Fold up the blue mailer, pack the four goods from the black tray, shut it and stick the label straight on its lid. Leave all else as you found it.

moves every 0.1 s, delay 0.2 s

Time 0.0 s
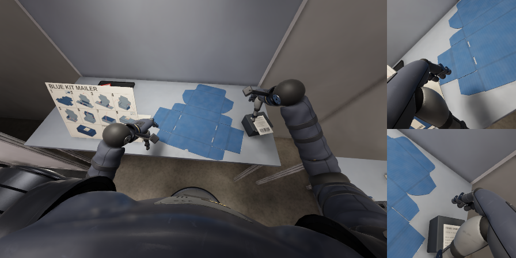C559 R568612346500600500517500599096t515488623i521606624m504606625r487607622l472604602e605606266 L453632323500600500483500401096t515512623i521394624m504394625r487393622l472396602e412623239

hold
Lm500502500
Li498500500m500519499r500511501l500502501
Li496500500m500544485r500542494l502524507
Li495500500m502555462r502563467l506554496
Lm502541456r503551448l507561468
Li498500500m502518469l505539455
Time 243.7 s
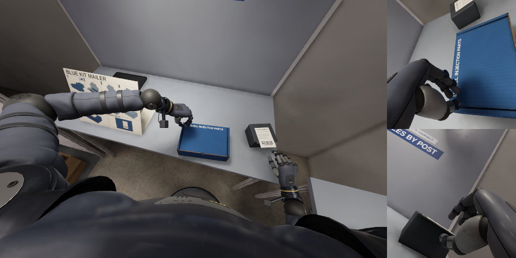C559 R594646303496541591497409541017t515525625i515569626m506543574r490540566l479539560e569617185 L490632339501600500405501470006t515463624i523443625m506442625r490460566l478461559e392568308

hold
L500500500
L500500500500501500500
R500501510
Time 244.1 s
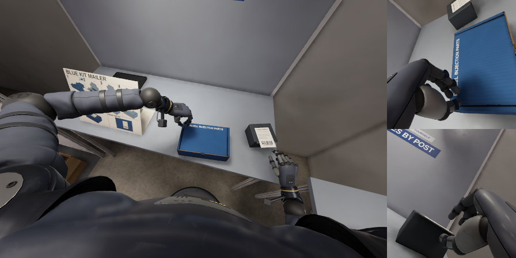C559 R594646303497541591498409541017t515525625i515569626m506543574r490540566l479539560e568617186 L490632339500600500404500471006t515463624i523443625m506442625r490460566l478461559e392568308

R500503522
R500504526
R499502523
R499501516
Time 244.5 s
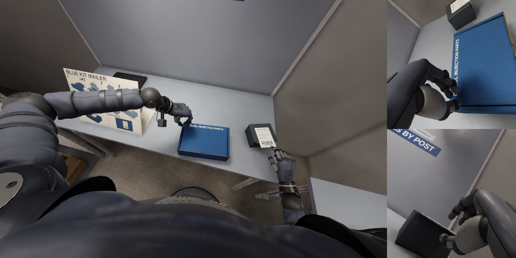C559 R595646309496540591498409540017t515525625i515569626m506543574r490540566l479539560e569619189 L490632339500600500404500472006t515463624i523443625m506442625r490460566l478461559e392568309

R499500510
hold
hold
R500500500
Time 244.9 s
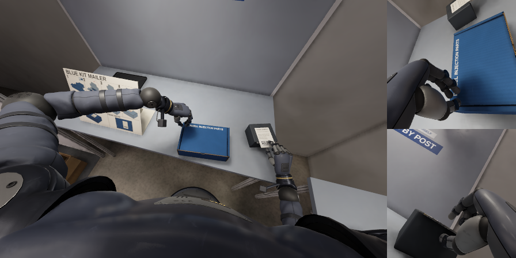C559 R594647316496540591498409540017t515525625i515569626m506543574r490540566l479539560e571622195 L490632339500600500404500472006t515463624i523443625m506442625r490460566l478461559e392568309

hold
Rt500505500i500497500
Rt500507500i500494500
Rt500507500
Rt500506500i500494500
Rt500506500i501494500
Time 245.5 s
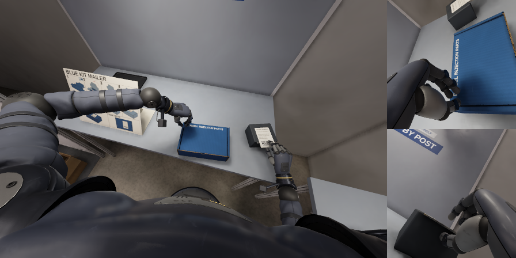C559 R594647316496541591498409541010t515530625i515566626m506543574r490540566l479539560e571622195 L490632339500600500404500472006t515463624i523443625m506442625r490460566l478461559e392568308

Rt500506500i501494500
Rt500506500i501494500
Rt500506500i501494500
Rt500506500i501494500
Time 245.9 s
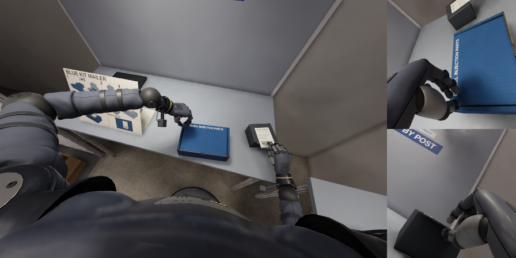C559 R594647316496541591498409541001t515536625i516559626m506543574r490540566l479539560e571622195 L490632339500600500404500472006t515463624i523443625m506442625r490460566l478461559e392568308

Rt500504499i500496499
Rt500507497i500494497m500500498r500500498l500500498
Ri501493497m500500497r500500497
Rt501509497i501496498m500500497l501500497
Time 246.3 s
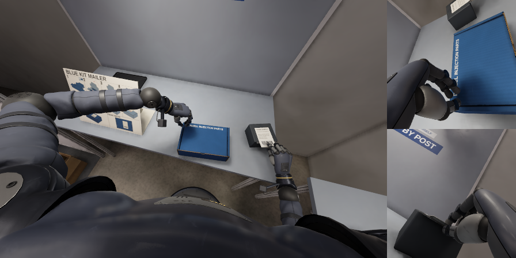C559 R594647316496541591498409540000t515541625i517555627m506543574r490540566l479539560e571622195 L490632339500600500404500472006t515463624i523443625m506442625r490460566l478461559e392568309

Ri501497498m500500497r500500497
Rt501508497m500500497r500500497l501501498
Ri500497498m500500497r500500497l500500498
Rt500508498i500497498m500500497l500500498
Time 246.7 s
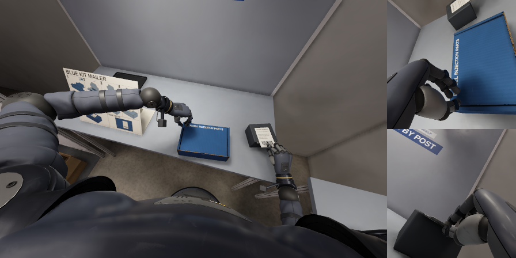C559 R594647316496540591498409540000t515540625i517552626m506544571r490540563l479539557e571622195 L490632339500600500404500472006t515463624i523443625m506442625r490460566l478461559e392568308

R500498498
R501496496i501497498r500501499l500501498
R501491494
R501486491
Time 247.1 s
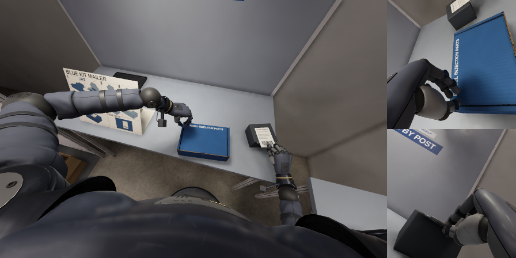C559 R594646316496540591498409540000t515540625i516552626m506544567r490540560l479540555e571622195 L490632339500600500404500472006t515463624i523443625m506442625r490460566l478461559e392568308

R501481489i500498498r500501499
R501477491
R500476492
R499475493
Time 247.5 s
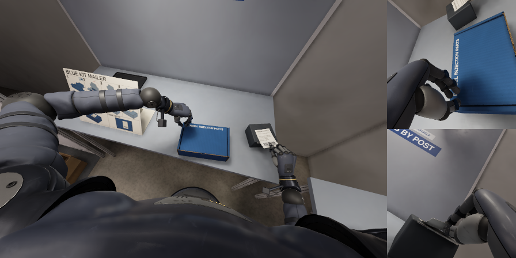C559 R594641313496541591498409541000t515541625i517552626m506544567r490541560l478541553e572619191 L490632339500600500404500472006t515463624i523443625m506442625r490460566l478461559e392568309

R500475491
R501475489
R500483492
hold
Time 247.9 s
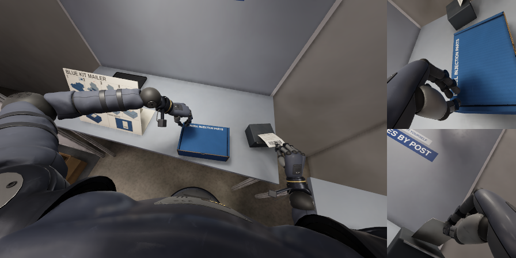C559 R595629308497541591498409541000t515541625i517552626m506544567r490542559l478541553e574613182 L490632339500600500404500472006t515463624i523443625m506442625r490460566l478461559e392568308

hold
hold
Rt502507497
hold
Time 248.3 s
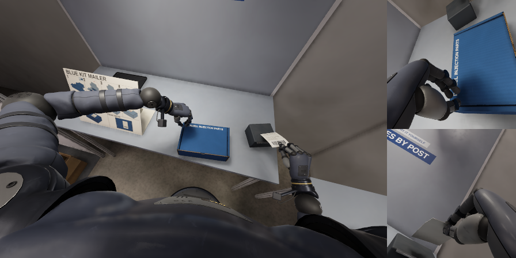C559 R594626307496541591498409541000t515541625i517552626m506544567r490542559l478541553e574613181 L490632339500600500404500472006t515463624i523443625m506442625r490460566l478461559e392568308

R501500499
hold
R501500500
hold
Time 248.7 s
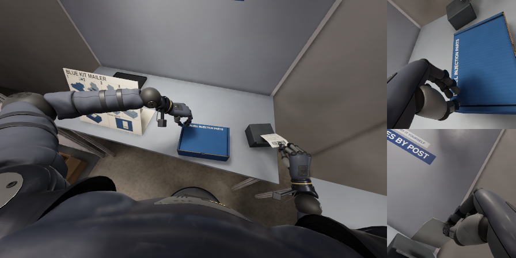C559 R595626307496541591498409541000t515540625i517551625m506544567r490542559l478541553e574613181 L490632339500600500404500472006t515463624i523443625m506442625r490460566l478461559e392568308

hold
hold
Re507496498
Re517492496
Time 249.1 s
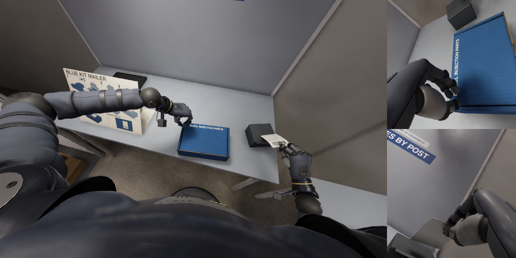C559 R595626307496541591498409541000t515540624i517551625m506544567r490542559l478541553e574613181 L490632339500600500404500472006t515463624i523443625m506442625r490460566l478461559e392568308

Re521490496
Re522489497
Re522489498
Re521489499
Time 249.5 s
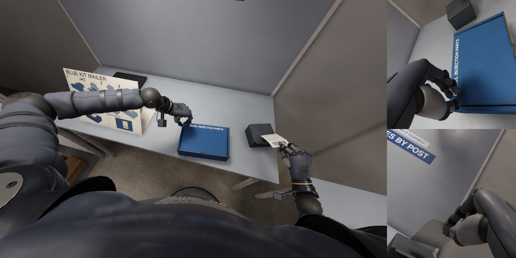C559 R595626307496541591498409541000t515540624i517551625m506544567r490542559l478541553e580610180 L490632339500600500404500472006t515463624i523443625m506442625r490460566l478461559e392568308

Re521489500
Re522488501
Re522488502
Re523487503
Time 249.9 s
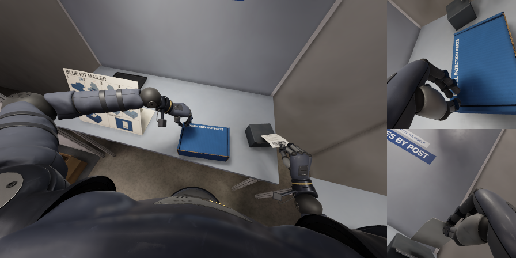C559 R595626307497541591498409541000t515540624i517551625m506544567r490542559l478541553e589605179 L490632339500600500404500472006t515463624i523443625m506442625r490460566l478461559e392568308

Re523486504
Re524485506
Re525484508
Re526484510
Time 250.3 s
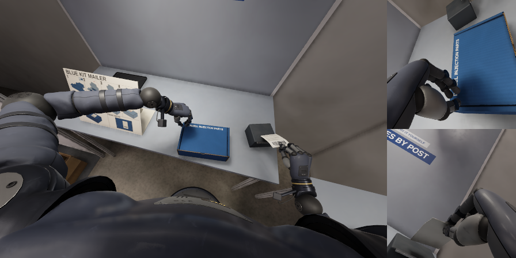C559 R595626307496541591498409541000t515540624i517551625m506544567r490542559l478541553e599600181 L490632339500600500404500472006t515463624i523443625m506442625r490460566l478461559e392568308

Re526483512
Re527482515
Re527481518
Re526481520
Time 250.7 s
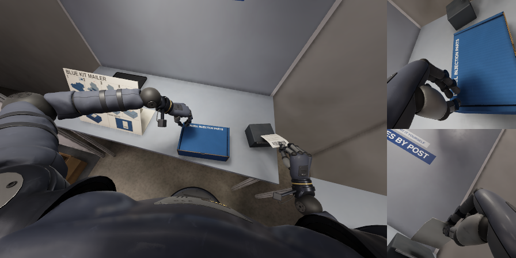C559 R595626307496541591498409541000t515540624i517551625m506544567r490542559l478541553e614590187 L490632339500600500404500472006t515463624i523443625m506442625r490460566l478461559e392568308

Re525481522
Re524481524
Re521482525
Re518483525
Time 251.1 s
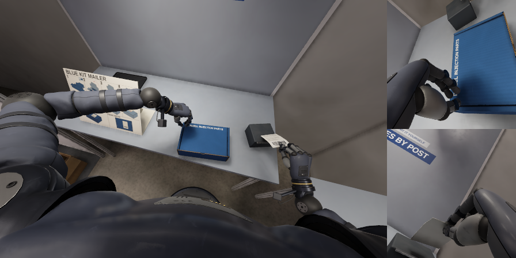C559 R595626307497541591498409541000t515540624i517551625m506544567r490542559l478541553e625582196 L490632339500600500404500472006t515463624i523443625m506442625r490460566l478461559e392568308

Re515486525
R491500501501500500500
R474501504504499501500
R460502506506499501500
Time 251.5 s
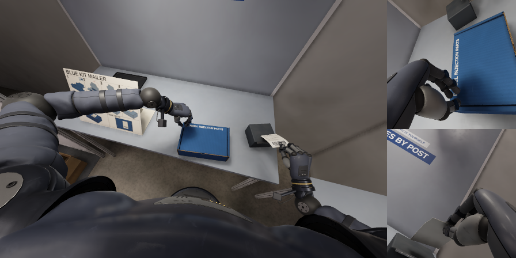C559 R594626307497540591498409540000t515540624i517551625m506544567r490542559l478541553e630577204 L490632339500600500404500472006t515463624i523443625m506442625r490460566l478461559e392568308

R452501508507500501500
R448502510507500501500e469546500
R448502511506500500500
R449503511505501500500
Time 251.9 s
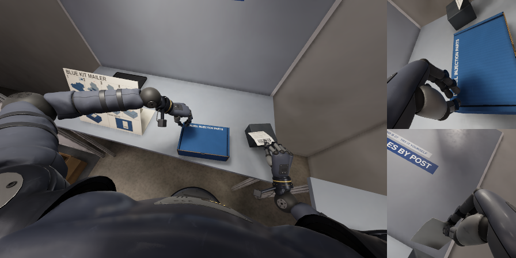C559 R574627311496531595500405531000t515540624i517551625m506544567r490542559l478541553e618597203 L490632339500600500404500472006t515463624i523443625m506442625r490460566l478461559e392568309

R449503510504503500500
R448502509503503500500
R448502508503504500500
R451502507503504499500e457527509
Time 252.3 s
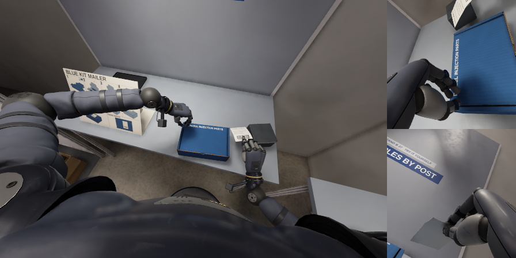C559 R554628315499525597501403525000t515540624i517551625m506544567r490542559l478541553e605611204 L490632339500600500404500472006t515463624i523443625m506442625r490460566l478461559e392568308

R458502505501504499500e462521509
R464502504500505500500e463516506
R465502502500505500500
R466501501500505500500
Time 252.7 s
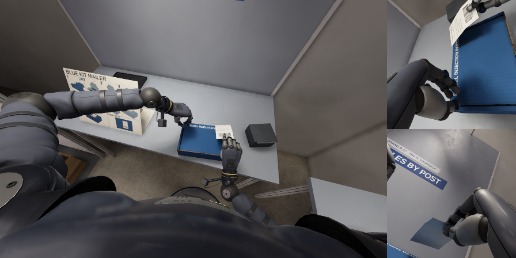C559 R534628318506522597501402522000t515540624i517551625m506544567r490542559l478541553e586623207 L490632339500600500404500472006t515463624i523443625m506442625r490460566l478461559e392568308

R469501501500505500500e469508507
R478501500500503500500e481505508
R491500500500501500500e493502504
R499500500e499501501
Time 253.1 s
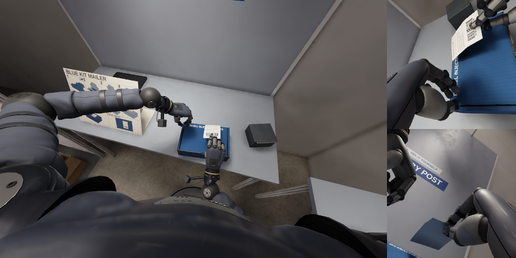C559 R520629319514521597503402521000t515540624i517551625m506544567r490542559l478541553e569628211 L490632339500600500404500472006t515463624i523443625m506442625r490460566l478461559e393568308

Rt503508498i500499499
hold
R500503499501500503500 L508501499500501500500
R500509498503501508500 L523502497500505500500
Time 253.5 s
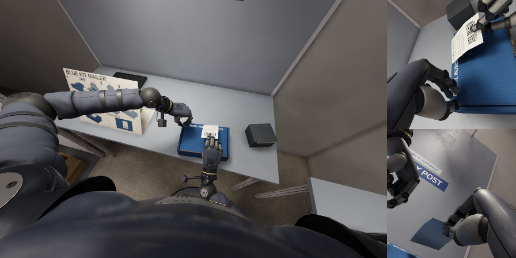C559 R519629319514522597503402521000t515540625i517551625m506544567r490542559l478541553e568628211 L490632339500600500404500472006t515463624i523443625m506442625r490460566l478461559e392568309

R501513497504501510500 L537503496500508500500e529506521
R501513498504501508500 L545503495500509500500e537506524
R501512499504500505500 L547504494500509500500e541508523
R500511500504500502500 L547505494500510500500
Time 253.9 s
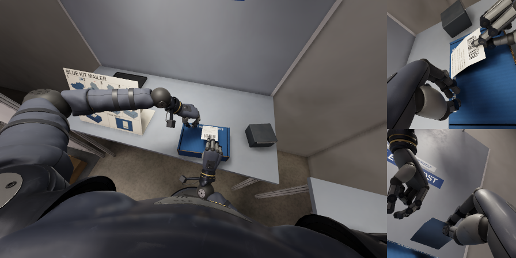C559 R520633318513519597514402517000t516540625i517551625m506544567r490542559l478541553e567629212 L501633337500600500402500480006t515463624i523443625m506442625r490460566l478461559e399570314

R500508501503500500500 L538509495500508500500
R500503502 L523517496500505500500
R500501503 L510520498
R500501503 L503516499
